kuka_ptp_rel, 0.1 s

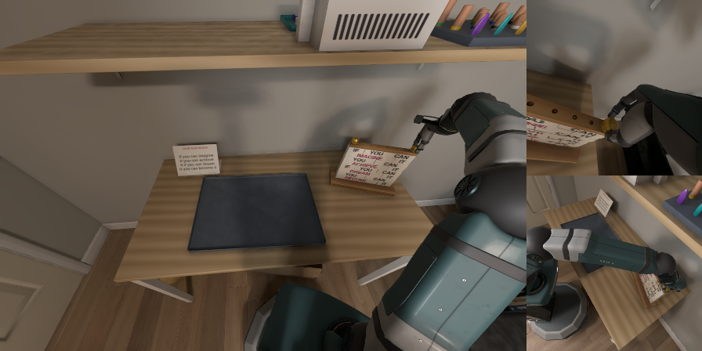R joints 9 31 68 43 0, 731 -93 1009, 0 0 -100, 99 -16 0, 9, tips 8 30 124, 20 64 125, 7 44 72. Torso joints 487. Base. Head 26 49. Camera 11 207 1437, 60 28 -75, 43 -90 0

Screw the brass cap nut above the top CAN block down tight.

GRIP(13.4)
SET_thumb({thumb_x -1.7, thumb_y -5.2, thumb_z 0.0})
SET_index({index_x 0.7, index_y 5.2, index_z 0.9})
